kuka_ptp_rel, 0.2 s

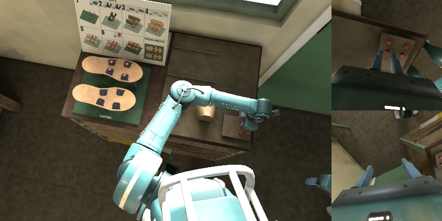R joints 61 86 -53 127 -87 98 -139, 327 -362 1038, 0 -1 -100, 0 100 -1, 80. L joints 79 4 -95 74 -99 83 0, 467 -43 901, 0 1 -100, -95 -31 -1, 23. Torso joints 438. Base. Camera 97 150 1951, 23 12 -97, 48 -88 0

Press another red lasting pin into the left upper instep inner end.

R: PTP_REL {A1 -0.03, A2 0.05, A3 -0.02, A4 -0.06, A5 0.00, A6 -0.06, A7 -0.10}
L: PTP_REL {A1 -0.09, A2 -0.27, A3 -0.04, A4 -0.50, A5 -0.02, A6 -0.06, A7 -0.21}
